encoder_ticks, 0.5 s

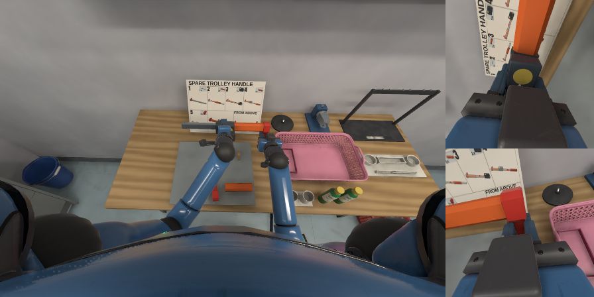R joints -3 -8 113 -2 -43 4, 578 -195 176, 88 2 -47, 1 -100 -4, 22. L joints -35 6 106 -37 -61 -53, 591 2 220, 88 2 -47, -47 2 -88, 46. Torso joints 787. Base. Head 1 59. Camera 99 1 847, 51 1 -86, 1 -100 0
2015,1953,3334,2027,1562,2097,22,1652,2112,3253,1630,1357,1448,46,787,0,0,2048,2056,2722

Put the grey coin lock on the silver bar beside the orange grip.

2018,1951,3336,2039,1566,2098,0,1651,2111,3256,1632,1356,1447,67,787,0,0,2048,2054,2722
